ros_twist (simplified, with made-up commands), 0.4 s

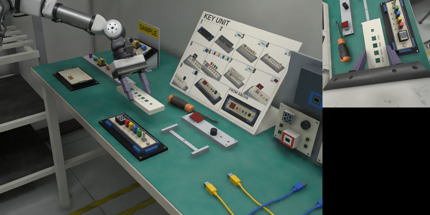R 658 -73 71, -1 -64 -77, -100 1 0, 55. Base. Camera 101 -936 602, 52 70 -49, 81 -59 2

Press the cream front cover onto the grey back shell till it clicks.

twist: {linear: {x: -0.151, y: -0.162, z: 0.017}, angular: {x: 0.00, y: 0.00, z: 0.01}}
gripper: {position: 0.046}
cmd_vel: {linear: {x: 0.000, y: 0.000}, angular: {z: 0.000}}
